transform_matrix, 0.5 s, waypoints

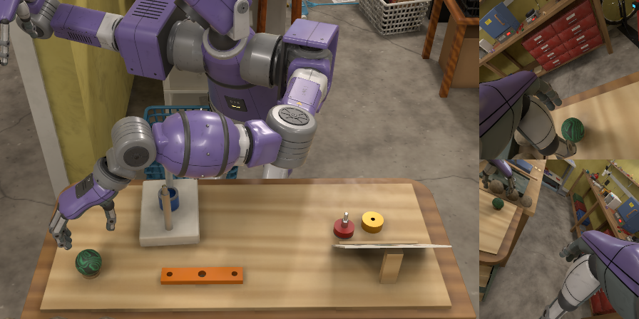R 318 -401 1153, 0 0 -100, 100 0 0, 96, tips 15 -12 123, 21 106 124, 4 106 125, -13 107 122. L 622 -80 1000, -1 0 -100, -58 82 0, 63, tips 15 -8 124, 21 -85 125, 4 -86 126, -12 -86 122. Base. Camera 1241 433 1827, -71 -25 -66, -33 94 0
right matrix: 0.000 1.000 0.000 0.318 1.000 0.000 -0.001 -0.401 -0.001 0.000 -1.000 1.153; gripper: 0.096; thumb: 0.015 -0.012 0.123; index: 0.021 0.106 0.124; middle: 0.004 0.106 0.125; ring: -0.013 0.107 0.122
left matrix: -0.815 -0.579 -0.008 0.622 -0.579 0.815 0.000 -0.080 0.007 0.005 -1.000 1.000; gripper: 0.063; thumb: 0.015 -0.008 0.124; index: 0.021 -0.085 0.125; middle: 0.004 -0.086 0.126; ring: -0.012 -0.086 0.122
base: 0.000 0.000 0.000

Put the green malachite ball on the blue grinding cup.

right matrix: -0.001 1.000 0.000 0.317 1.000 0.001 0.000 -0.401 0.000 0.000 -1.000 1.153
left matrix: -0.810 -0.587 -0.001 0.637 -0.587 0.810 0.000 -0.086 0.001 0.001 -1.000 0.972; index: 0.021 -0.086 0.125
